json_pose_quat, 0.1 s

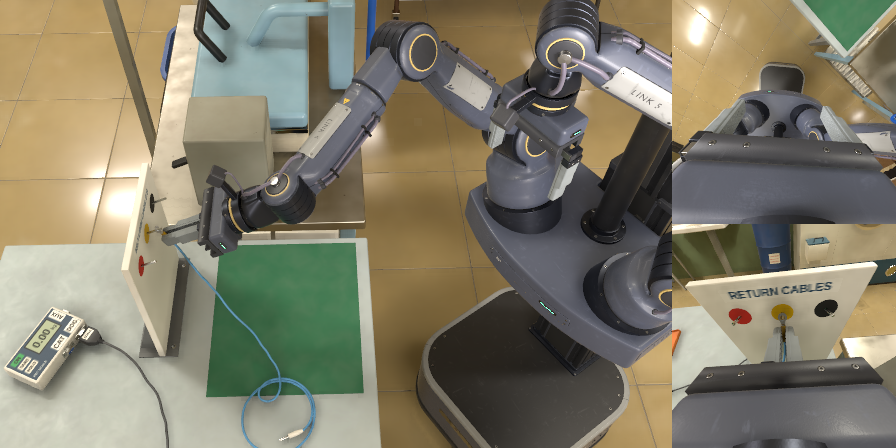R 741 -336 1088, 76 -50 -42, -55 -83 -1, 5. L 309 -3 1294, 0 0 -100, 0 -100 0, 110. Camera 907 384 2017, -35 -50 -79, -82 57 0
{"right": {"position": [0.741, -0.336, 1.088], "rotation": [0.153, 0.807, -0.245, 0.515], "gripper": 0.005}, "left": {"position": [0.309, -0.003, 1.294], "rotation": [0.001, -1.000, 0.000, 0.001], "gripper": 0.110}}

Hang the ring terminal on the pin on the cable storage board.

{"right": {"position": [0.745, -0.339, 1.085], "gripper": 0.000}, "left": {"position": [0.309, -0.002, 1.294], "rotation": [0.000, -1.000, 0.000, 0.000]}}
